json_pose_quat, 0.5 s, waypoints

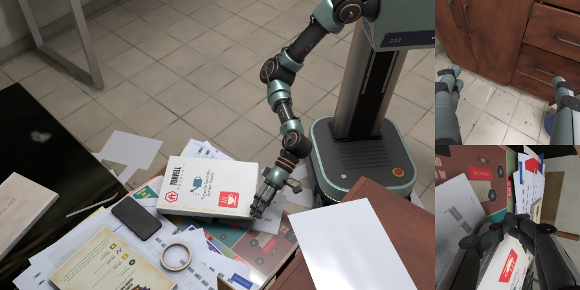R 550 -555 655, 65 -57 -50, 38 -33 87, 0, tips 0 -3 146, 12 4 147, -12 7 148. L 627 252 716, 77 -40 -50, -42 -91 8, 126, tips 0 75 145, 12 -74 147, -12 -74 147. Camera 1252 -683 1760, -66 2 -75, 6 100 -3
{"right": {"position": [0.550, -0.555, 0.655], "rotation": [0.455, 0.790, 0.356, 0.206], "gripper": 0.000, "thumb": [0.000, -0.003, 0.146], "index": [0.012, 0.004, 0.147], "middle": [-0.012, 0.007, 0.148]}, "left": {"position": [0.627, 0.252, 0.716], "rotation": [0.141, 0.850, -0.164, 0.480], "gripper": 0.126, "thumb": [0.000, 0.075, 0.145], "index": [0.012, -0.074, 0.147], "middle": [-0.012, -0.074, 0.147]}}

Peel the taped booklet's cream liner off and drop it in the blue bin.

{"right": {"position": [0.546, -0.577, 0.689], "rotation": [0.449, 0.798, 0.351, 0.197], "thumb": [0.000, 0.004, 0.143], "index": [0.012, -0.001, 0.145], "middle": [-0.012, -0.001, 0.144]}, "left": {"rotation": [0.141, 0.850, -0.164, 0.481]}}
